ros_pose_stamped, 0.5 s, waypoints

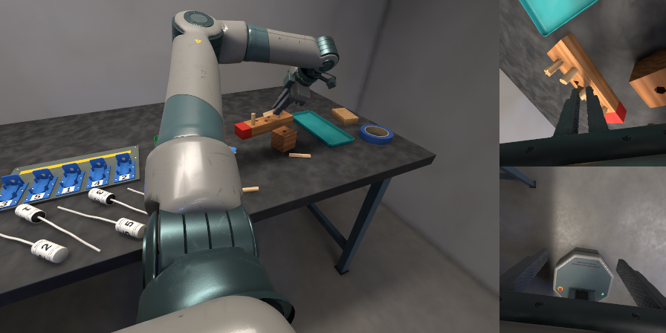R 516 79 987, 0 0 -100, 0 -100 0, 128. L 419 810 943, -22 57 -79, -27 -81 -51, 13. Camera 81 86 1271, 24 76 -60, 95 -31 0
right_pose: {position: {x: 0.5163, y: 0.0791, z: 0.9872}, orientation: {x: 1.000, y: 0.000, z: -0.001, w: 0.001}}
right_gripper: {position: 0.1280}
left_pose: {position: {x: 0.4191, y: 0.8104, z: 0.9428}, orientation: {x: -0.941, y: 0.101, z: 0.147, w: 0.287}}
left_gripper: {position: 0.0126}

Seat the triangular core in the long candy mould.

right_pose: {position: {x: 0.5164, y: 0.0787, z: 0.9873}, orientation: {x: 1.000, y: 0.000, z: -0.001, w: 0.001}}
left_pose: {position: {x: 0.4092, y: 0.8367, z: 0.9797}, orientation: {x: -0.982, y: -0.028, z: -0.110, w: 0.152}}
left_gripper: {position: 0.0002}
